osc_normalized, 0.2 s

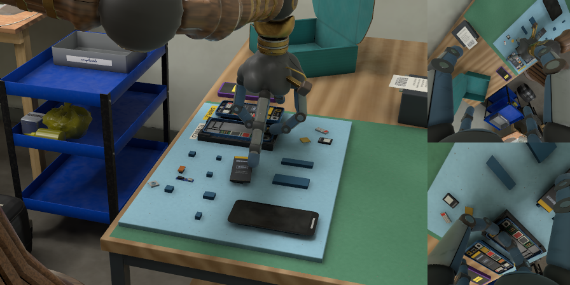R 656 129 30, 0 4 -100, -100 5 1, 5, tips 0 -12 163, 140 0 162, 0 13 163, -138 0 164. L 738 285 449, 0 0 -100, 0 -100 0, 195, tips 0 110 179, 110 0 179, 0 -110 179, -110 0 179. Camera 794 -1040 629, -19 86 -47, 98 22 1

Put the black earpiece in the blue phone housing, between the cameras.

[0.000, 0.000, 0.000, 0.000, 0.000, 0.000, 0.91, 0.000, -0.014, 0.000, 0.000, 0.000, 0.000, 0.000, 0.013, 0.002, 0.000, 0.000, 0.000, 0.000, 0.000, 0.000, 0.000, 0.000, 0.000, -1.00, 0.000, 0.000, 0.000, 0.000, 0.000, 0.000, 0.000, 0.000, 0.000, 0.000, 0.000, 0.000]
